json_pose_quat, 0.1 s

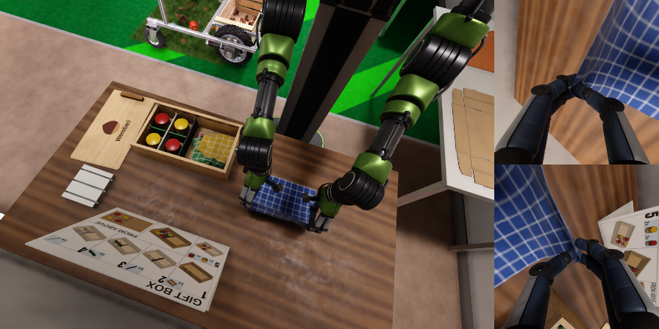R 651 -118 111, 52 2 -86, 83 -27 49, 0, tips 0 -3 146, 12 6 148, -12 3 146. L 652 92 114, 52 -2 -86, -83 -28 -49, 0, tips 0 2 145, 12 -3 148, -12 -5 147. Base. Camera 845 -106 813, -41 -8 -91, -34 94 7
{"right": {"position": [0.651, -0.118, 0.111], "rotation": [0.155, 0.767, 0.582, 0.219], "gripper": 0.000, "thumb": [0.000, -0.003, 0.146], "index": [0.012, 0.006, 0.148], "middle": [-0.012, 0.003, 0.146]}, "left": {"position": [0.652, 0.092, 0.114], "rotation": [0.154, -0.768, 0.582, -0.220], "gripper": 0.000, "thumb": [0.000, 0.002, 0.145], "index": [0.012, -0.003, 0.148], "middle": [-0.012, -0.005, 0.147]}, "base": [0.000, 0.000, 0.000]}

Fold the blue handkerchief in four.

{"right": {"position": [0.667, -0.118, 0.107], "rotation": [0.153, 0.768, 0.584, 0.214], "thumb": [0.000, 0.021, 0.131], "index": [0.012, -0.017, 0.137], "middle": [-0.012, -0.014, 0.137]}, "left": {"position": [0.667, 0.092, 0.109], "rotation": [0.148, -0.770, 0.582, -0.215], "thumb": [0.000, -0.020, 0.131], "index": [0.012, 0.017, 0.136], "middle": [-0.012, 0.014, 0.136]}}
